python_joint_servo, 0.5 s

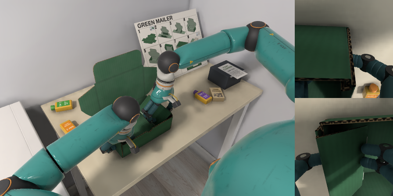R joints 109 60 -83 109 -90 74 164, 489 -104 43, 5 8 -100, 0 100 8, 48, tips 0 -33 129, 12 32 130, -12 32 131. L joints 86 47 -60 118 -123 97 172, 485 86 14, 30 2 -95, 1 100 2, 4, tips 0 11 129, 12 -10 130, -12 -10 130. Torso joints 387. Base. Camera 62 297 617, 60 -49 -64, -62 -78 2
right.servo_j([1.902, 1.039, -1.443, 1.901, -1.570, 1.299, 2.862])
right.gripper.move(0.048)
right.move_thumb(0.000, -0.033, 0.129)
right.move_index(0.012, 0.032, 0.130)
right.move_middle(-0.012, 0.032, 0.131)
left.servo_j([1.496, 0.826, -1.043, 2.056, -2.153, 1.700, 3.006])
left.gripper.move(0.004)
left.move_thumb(0.000, 0.011, 0.129)
left.move_index(0.012, -0.010, 0.130)
left.move_middle(-0.012, -0.010, 0.130)
torso.move(0.387)
base.move(0.000, 0.000, 0.000)

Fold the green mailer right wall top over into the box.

right.servo_j([1.884, 1.055, -1.471, 1.994, -1.722, 1.261, 2.972])
right.gripper.move(0.042)
right.move_thumb(0.000, -0.030, 0.129)
right.move_index(0.012, 0.028, 0.130)
right.move_middle(-0.012, 0.029, 0.130)
left.servo_j([1.498, 0.824, -1.045, 2.055, -2.154, 1.704, 3.006])
left.gripper.move(0.000)
left.move_thumb(0.000, -0.007, 0.115)
left.move_index(0.012, 0.005, 0.122)
left.move_middle(-0.012, 0.006, 0.118)
